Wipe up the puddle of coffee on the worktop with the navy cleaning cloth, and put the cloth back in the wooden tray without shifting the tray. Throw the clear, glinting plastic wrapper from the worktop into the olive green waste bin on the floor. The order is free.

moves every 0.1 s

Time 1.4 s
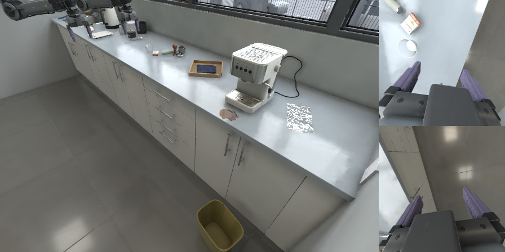C541 R326589568500600500427500431094e237548576 L388596635500600500427500431094e302552663

hold
B501499502
B503496506
B505492511
B508488517
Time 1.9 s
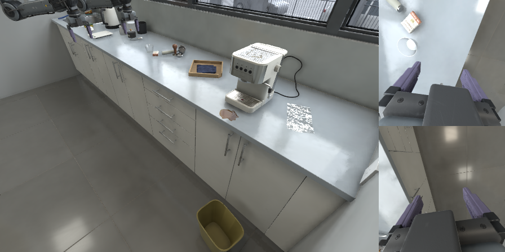C541 R327589567500600500429500429094e237548573 L387596636500600500429500429094e301552662

B510483524
B513479530
B516476535
B519473540
B521470545
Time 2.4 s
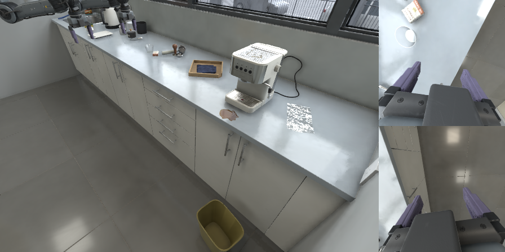C541 R331589563500600500439500421094e241548558 L382596638500600500439500421094e294552654

B523466550
B526463555
B528460559
B530457562
B532455566
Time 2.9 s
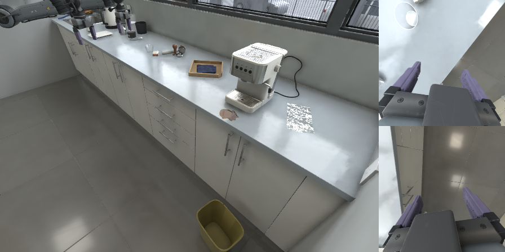C541 R340589556500600500458500409094e253548533 L373596641500600500458500409094e284552638

B534453571
B535451574
B537449576
B538448578
B539446581
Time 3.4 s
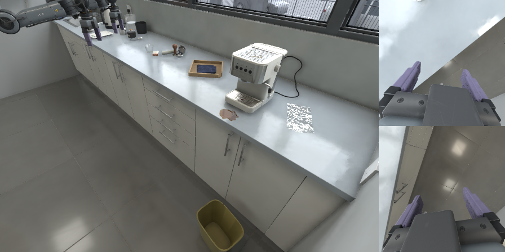C541 R353589551500600500486500401094e276548505 L360596642500600500486500401094e276552614

B540445583
B541445584
B542444584
B542444585
B542444585
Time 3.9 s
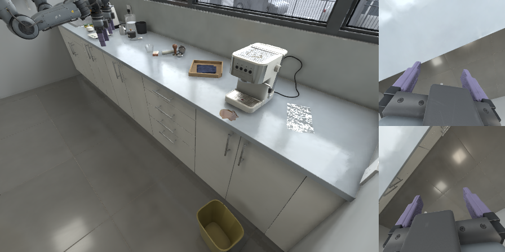C541 R369589550500600500518500402094e310548482 L347596639500600500518500402094e276552585

B541444584
B540445583
B540445582
B539446581
B538448579
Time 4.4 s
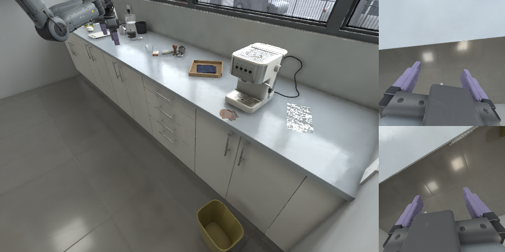C541 R384589554500600500548500412094e350548471 L335596632500600500548500412094e285552559

B537450576
B535451573
B533453570
B532455566
B530458562
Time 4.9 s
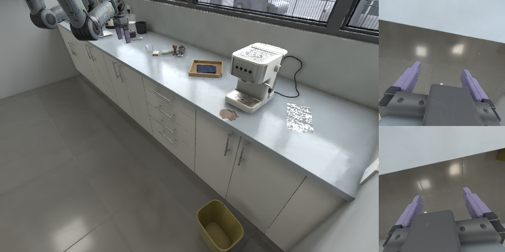C541 R395589562500600500569500428094e385548472 L328596623500600500569500428094e299552539

B528461558
B525464554
B523467550
B520470545
B518473539
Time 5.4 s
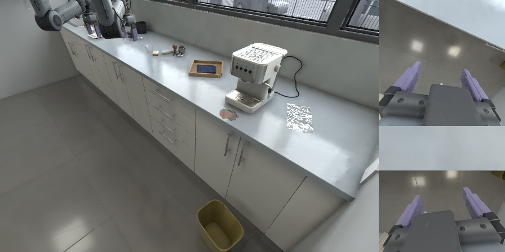C541 R402589569500600500582500443094e410548479 L324596616500600500582500443094e312552527

B516476533
B513480528
B510484523
B507489517
B505493511
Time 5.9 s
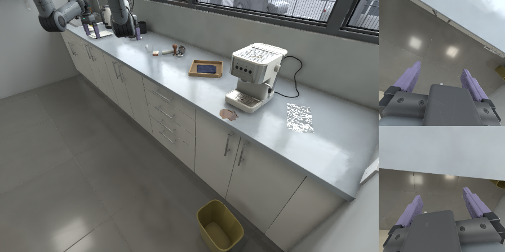C541 R405589572500600500587500450094e422548485 L323596612500600500587500450094e320552522

B502496505
hold
hold
hold
hold
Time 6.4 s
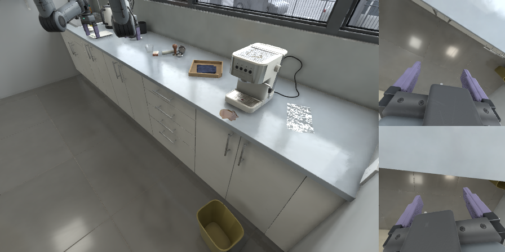C541 R405589572500600500587500451094e423548485 L322596612500600500587500451094e321552522

hold
R500501500 L500501500
R500506500e500506500 L500506500e500506500
R500515500e500515500 L500515500e500515500
R500522499e500521500 L500522499e500521500
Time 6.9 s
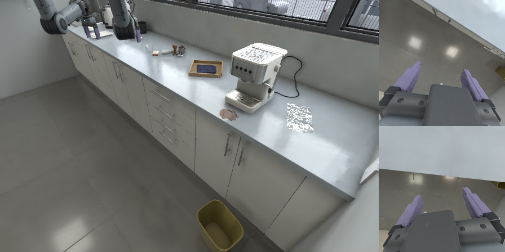C541 R405594572500600500587500451094e423551485 L322601612500600500587500451094e321555522

R500525500e500522499 L500525500e500521499
R500525500e500521499 L500525500e500521500
R500522500e500521500 L500522500e500521500
R500517500e500521500 L500516500e500521500
R500509500e500515501 L500509500e500516501
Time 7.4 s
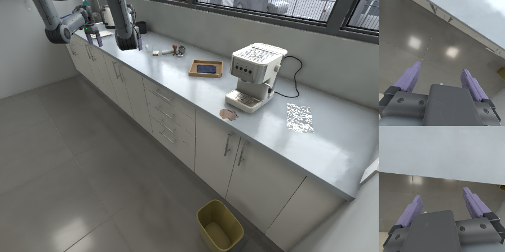C541 R405605572500600500587500451094e423563485 L322612612500600500587500451094e321567522

hold
hold
hold
hold
R510502500501499499500 L500500500
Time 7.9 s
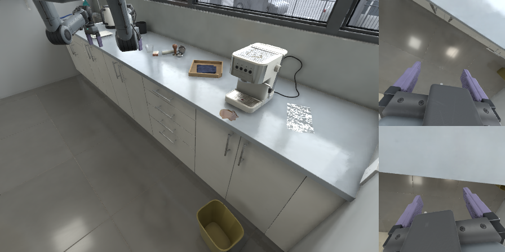C541 R405605572500600500587500451094e423565485 L322612612500600500587500451094e321569522

R522504500503498498500
R536506500504496497500
R545508499505495496497
R550509499505495495500
R552510499505495495495
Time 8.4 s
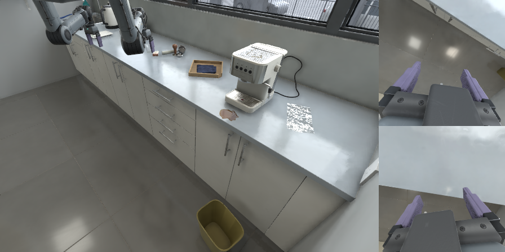C541 R427609572507599508591497458094e431566478 L322612612500600500587500451094e321569522

R553509500505495495500
R553509499504495495500
R552509499503495496500
R552509499502495496500
R552509499501495497500
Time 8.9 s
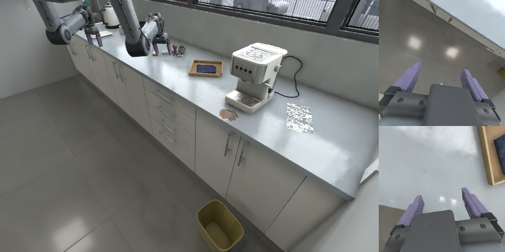C541 R456614571513598515594492467089e438567473 L322612612500600500587500451094e321569522

R552509498500495498496
R551509498498495498500
R551509497497495498500
R552509498497495499500
R552509497496495500497
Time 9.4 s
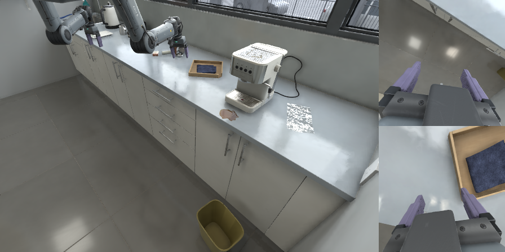C541 R485620569514598512597489477082e444565478 L322612612500600500587500451094e321569522

R551509497495495500500
R551509497494495501500
R551509496494495501500
R549510497494495501500
R540516497495496501500
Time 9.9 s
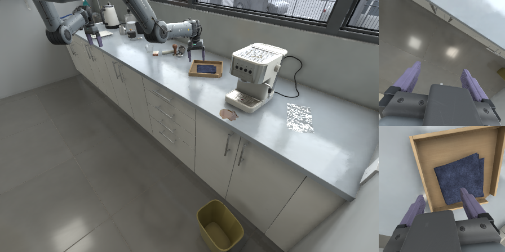C541 R512625567511599502599490487082e458557489 L322612612500600500587500451094e321569522

R529522498496497501497
R516523498497499501497
R507519499
R501511500500500500497
R500504500500500500497
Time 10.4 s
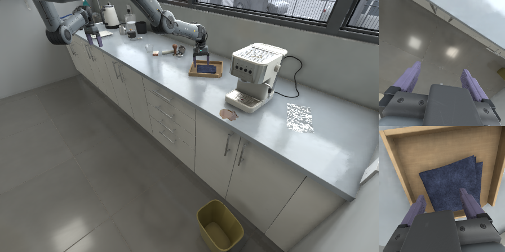C541 R519635566509600499599491490079e466549497 L322612612500600500587500451094e321569522

hold
hold
hold
hold
R498501500
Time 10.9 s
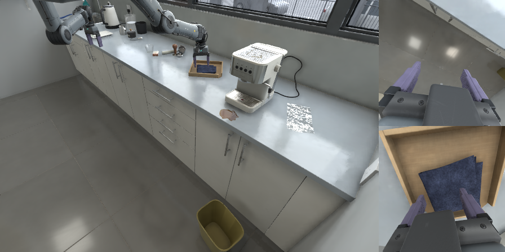C541 R519635566509600499599491489079e466549497 L322612612500600500587500451094e321569522

R496502500501499499500
R496504500
R498504499
R500501501
R500501501
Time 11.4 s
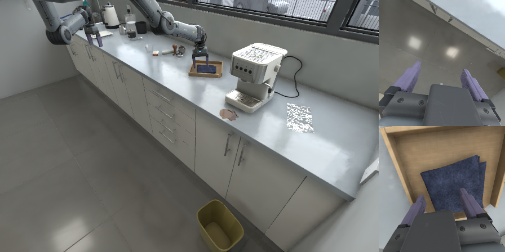C541 R517636566510599500599490490079e465550496 L322612612500600500587500451094e321569522

R500503500
R500504500
R501504500
R501504500
R500505500
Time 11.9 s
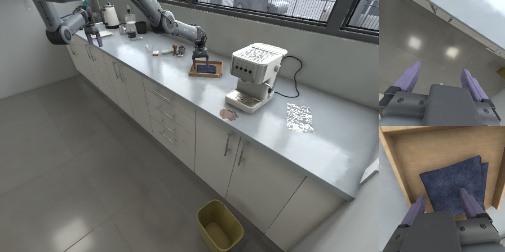C541 R518638566510599500599490490079e466549497 L322612612500600500587500451094e321569522

R500505499
R500503500
R501503500
R501504500
R500504500
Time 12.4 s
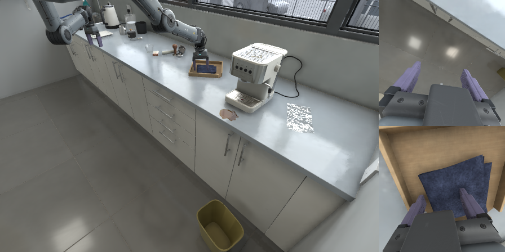C541 R518640566510599500599490490079e467548498 L322612612500600500587500451094e321569522

R500504500
R500504500
R500504500500500501460
R500504500500500500460
R500503500500500500460
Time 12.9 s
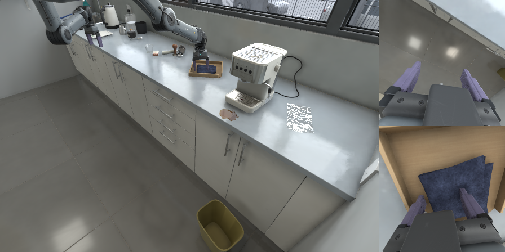C541 R518641566509600499599491490079e467547500 L322612612500600500587500451094e321569522

hold
hold
R498503498500500500490
R497504498500500501490
R497505498500500501490
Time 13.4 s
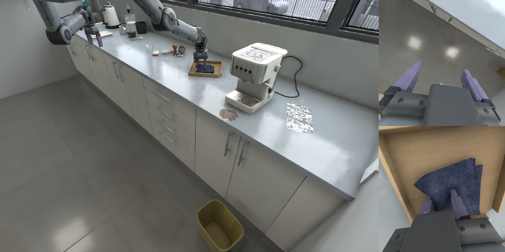C541 R519641567510599500599490490039e467547500 L323612612500600500587500451094e321569522

R497505498500500501490
R496504498500500501490
R495505498499500502490
R496505497499500502490
R496505497500499501490
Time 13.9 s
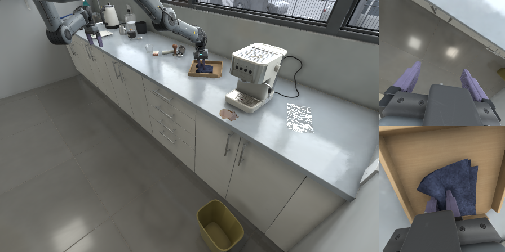C541 R519640567511599500599489490016e467547500 L323612612500600500587500451094e321569522

R495505497500499501490
R495506498499500501492
R495506498499500501492
R495506498500500502493
R495506497500500502493
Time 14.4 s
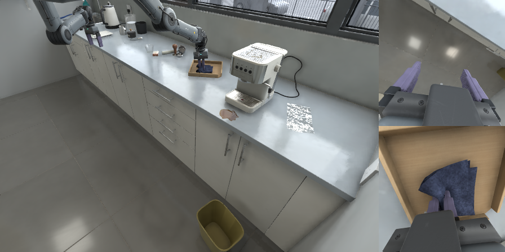C541 R519640567510599500599490490013e467547500 L323612612500600500587500451094e321569522

R495505497499500501494
hold
hold
hold
hold
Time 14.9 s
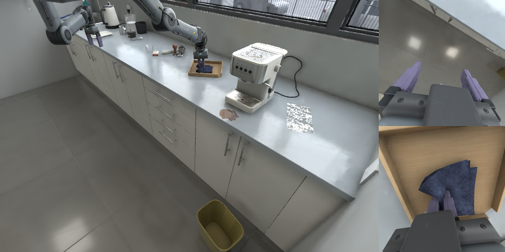C541 R519640567511599499599489490013e467547500 L323612612500600500587500451094e321569522

hold
hold
R496495498500501502500
R496483498500503501500
R499468497500505499500
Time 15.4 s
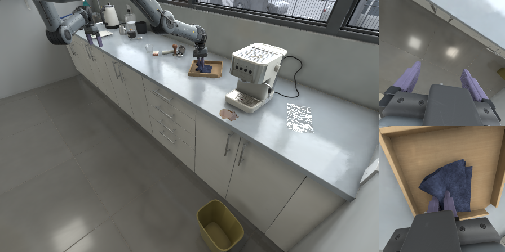C541 R518635566510599499599490487013e466550497 L322612612500600500587500451094e321569522

R501456494500507496500
R502459483500508495500
R501469470500509496500
R501483457499509496500
R502493450499509496500
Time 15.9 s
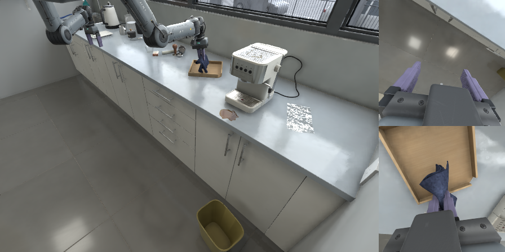C541 R518618552518598497595482473013e459560481 L322612612500600500587500451094e321569522

R501498445499509496500
R502500445498509496500
R501501445498508496500
R501500446499508497500
R501500445499508498500
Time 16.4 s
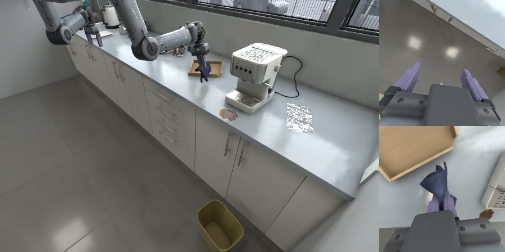C541 R518618522523597492588476460013e450566458 L322612612500600500587500451094e321569522

R501500446499509498500
R500500446499509499500
R500501446499508500500
R500501446500508500500
R500500446500509501500
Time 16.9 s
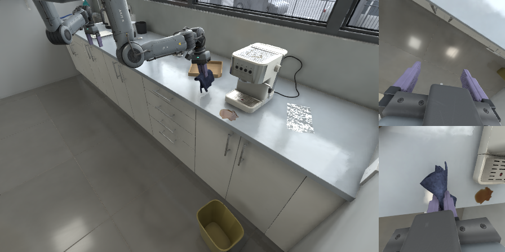C541 R518618492522597489581476447013e437567443 L322612612500600500587500451094e321569522

R502501447501509502500
R505502448502509502500
R512505450502509503500
R519508453502508504500
R525511458503508505500
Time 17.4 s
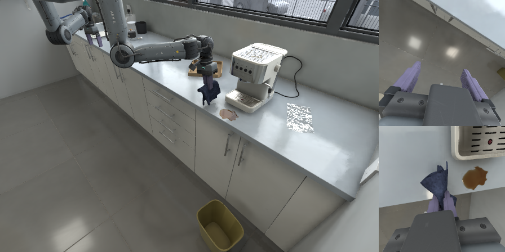C541 R524621464514599490574483435012e428568448 L322612612500600500587500451094e321569522

R526514464504508506500
R519519476504507506500
R510525488504505506500
R499530500505503506500
R492530509506501506500
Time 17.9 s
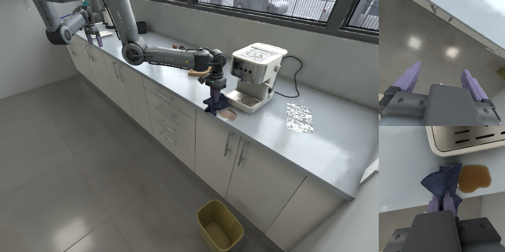C541 R529634456502600499569498428012e439568455 L322612612500600500587500451094e321569522

R490527510
R493520508
R496511503
hold
R497504502
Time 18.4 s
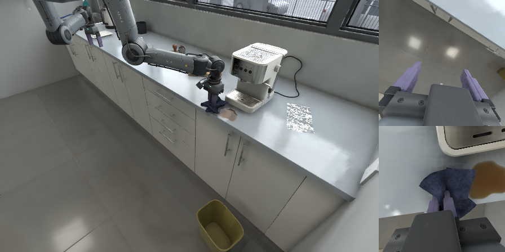C541 R527640458501600500569499428012e439568456 L323612612500600500587500451094e321569522

hold
hold
R502504497
R509503490
R516503484
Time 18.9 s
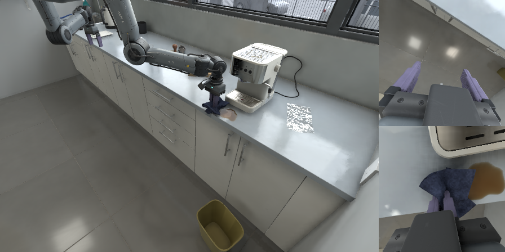C541 R530640456500600500570500428012e441567455 L322612612500600500587500451094e321569522

R521503479501501501500
R522502477
R521502477
R521502478
R522502478
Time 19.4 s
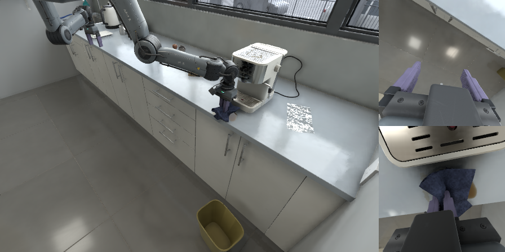C541 R542640444500600501569501428012e454564451 L322612612500600500587500451094e321569522

R523502477
R522502477
R517502481
R510502487
R498502497
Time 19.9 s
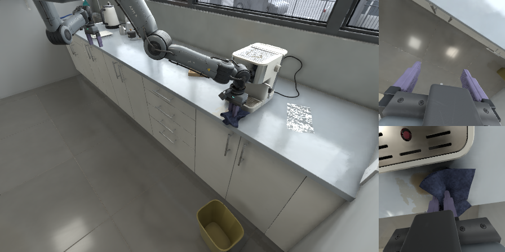C541 R551640435500600501569501428012e466558446 L323612612500600500587500451094e321569522

R485502506
R476503515
R474503521
R476503524
R477503524
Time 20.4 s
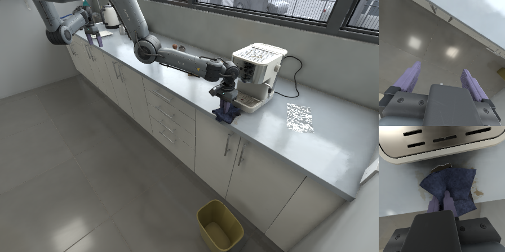C541 R540640444500600500569500428012e454564450 L323612612500600500587500451094e321569522

R476503524
R475503524
R475503524
R476503524
R479503522
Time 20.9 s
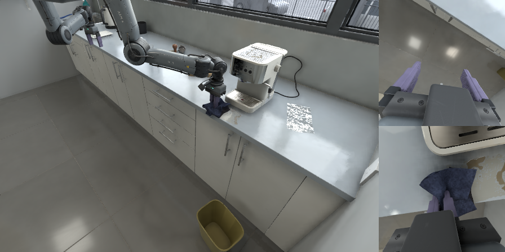C541 R528640456500600500569500428012e441567455 L323612612500600500587500451094e321569522

R483503519
R495503511
R510503502
R520502493
R524502485
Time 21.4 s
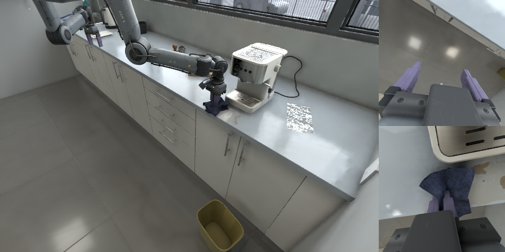C541 R531640457499600500569501428012e443567456 L322612612500600500587500451094e321569522

R524502479
R523502477
R522502476
R522502476
R522502476
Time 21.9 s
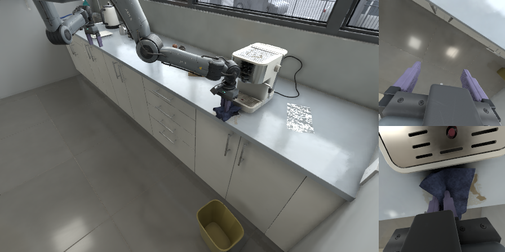C541 R544640445499600501569501428012e456563451 L322612612500600500587500451094e321569522

R522502476
R522502477
R521502477
R521502477
R520502477
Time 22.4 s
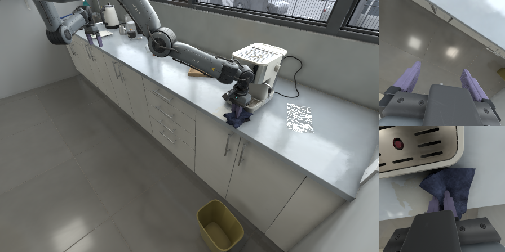C541 R555640433499600501569501428012e471555445 L322612612500600500587500451094e321569522

R513501483
R502501493
R490503504
R481503513
R475503520
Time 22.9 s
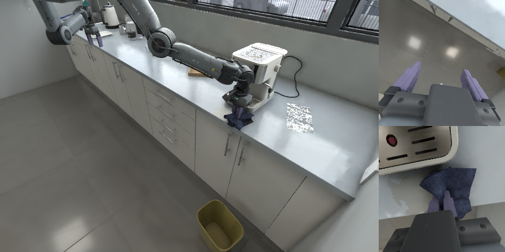C541 R553640433500600500569500428012e470555444 L323613612500600500587500451094e321569522

R474503524
R475504525
R475504524
R475503524
R475503525
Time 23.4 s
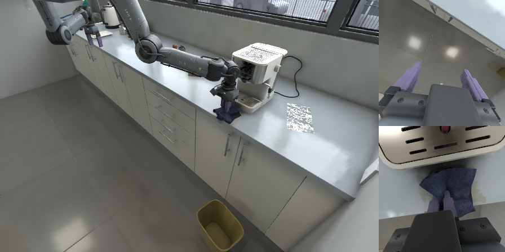C541 R541640445501600500569500428012e455563450 L323612612500600500587500451094e321569522

R475504525
R475504524
R475503524
R475503525
R477503523
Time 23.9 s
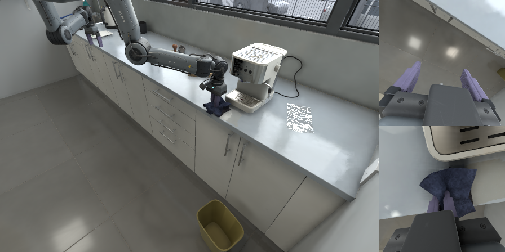C541 R530640457501600500569500428012e443567455 L323612612500600500587500451094e321569522

R480503519
R487504512
R493503506
hold
hold
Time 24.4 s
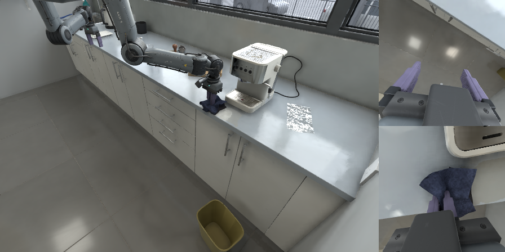C541 R526640461500600500569500428012e438568456 L323612612500600500587500451094e321569522

R496494503501499501500
R494482505501497501500
R494468506497495497500
R495458507493494494500
R493461509492493493500
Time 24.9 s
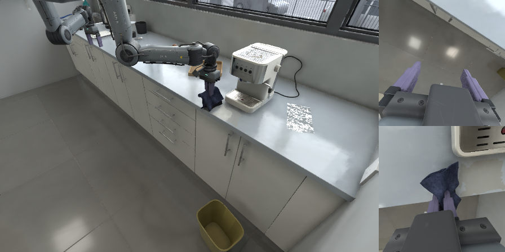C541 R523625464507600494575491434012e432568455 L322612612500600500587500451094e321569522

R491469515493493494500
R489482527494493495500
R489493539495492495500
R495499547497492496500
R503500551499492497500
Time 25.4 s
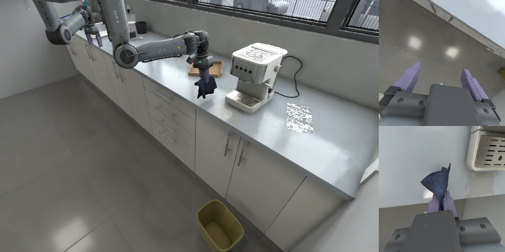C541 R519619483516598486581479446012e431567445 L322612612500600500587500451094e321569522

R508500554500491498500
R508500554500491500500
R507500554502491501500
R507499553503491501500
R507500553504491501500
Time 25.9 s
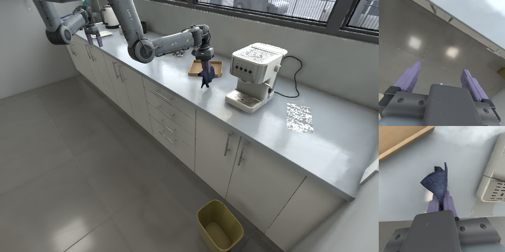C541 R523619512518598492589481458012e446567455 L322612612500600500587500451094e321569522

R507500554504491502500
R506500554505491503500
R506499555505491503500
R505500554505491503500
R506499554505491503500
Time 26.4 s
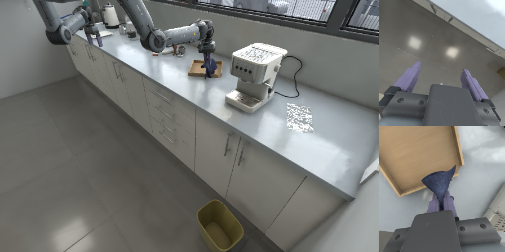C541 R527619542513599503595488471012e456562475 L322612612500600500587500451094e321569522

R506499554505491504500
R506500553505492504500
R504503545504492503500
R502508535503493502500
R498519520502496503500
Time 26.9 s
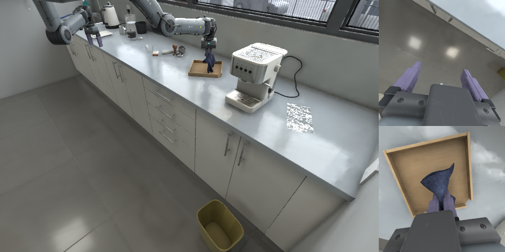C541 R530622566506599511598495483012e467551494 L322612612500600500587500451094e321569522

R494529509
R489533503
R486530502
R486525501
R489519501500499501540
